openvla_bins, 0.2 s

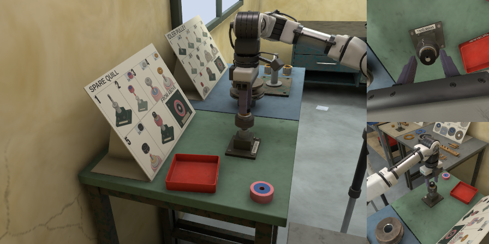R 177 -47 910, 6 88 47, -38 46 -80, 48. Camera 545, -6 -88 -47

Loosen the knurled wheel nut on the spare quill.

128 130 129 128 127 127 18
